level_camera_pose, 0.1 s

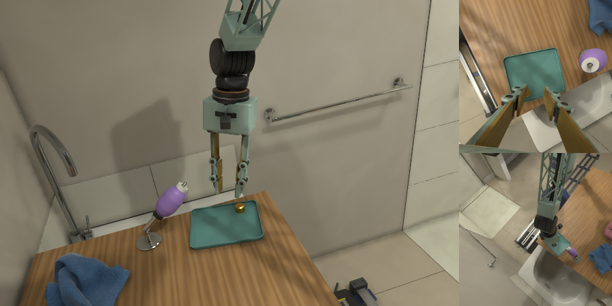R -77 540 800, -16 98 -11, -95 -12 29, 43. Base. Camera 638, -7 48 87, 99 14 0
R481635450484598489405488529043 B500500500

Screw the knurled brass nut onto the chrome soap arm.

R484638451496600496402497520043
